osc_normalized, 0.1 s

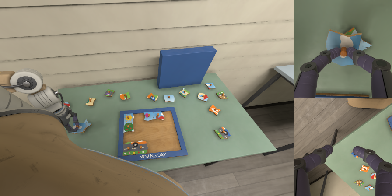R 321 -289 326, 0 0 -100, 0 100 0, 33, tips 0 -25 146, 0 25 146. L 110 484 72, 0 1 -100, 73 68 1, 7, tips 0 13 147, 0 -11 147. Base. Head 31 52. Camera 83 41 627, 53 32 -78, 52 -85 0

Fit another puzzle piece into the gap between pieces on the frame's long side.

[0.002, 0.001, 0.000, 0.000, 0.000, 0.000, 0.46, 0.000, 0.000, 0.000, 0.000, 0.000, 0.000, 0.126, -0.123, -0.002, 0.000, -0.002, 0.005, 1.00, 0.000, 0.000, 0.000, 0.000, 0.000, 0.000, 0.000, 0.000, 0.000, 0.000, 0.000]
